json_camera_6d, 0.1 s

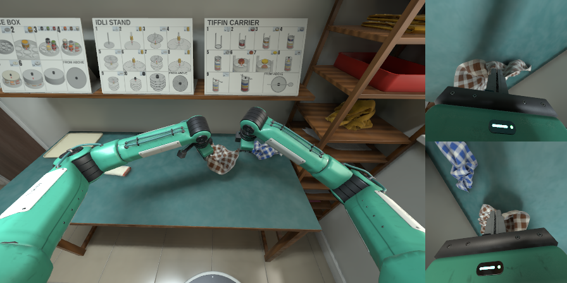R 137 31 684, 0 48 88, -15 87 -47, 2. L -44 58 692, 2 48 88, -55 -73 41, 2. Base. Head 0 42. Camera 1465, 0 -74 -67
{"right": {"position": [0.137, 0.031, 0.684], "rotation": [0.989, 0.131, -0.072, -0.149, 0.869, -0.472], "gripper": 0.002}, "left": {"position": [-0.044, 0.058, 0.692], "rotation": [-0.832, 0.494, -0.251, -0.554, -0.727, 0.405], "gripper": 0.002}, "base": [0.000, 0.000, 0.000], "head": [0.000, 0.733]}

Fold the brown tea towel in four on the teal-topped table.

{"right": {"position": [0.128, 0.028, 0.636], "rotation": [0.997, 0.064, -0.041, -0.075, 0.863, -0.500], "gripper": 0.000}, "left": {"position": [-0.062, 0.051, 0.653], "rotation": [-0.906, 0.373, -0.203, -0.424, -0.780, 0.459], "gripper": 0.000}, "base": [0.000, 0.000, 0.000], "head": [0.000, 0.733]}
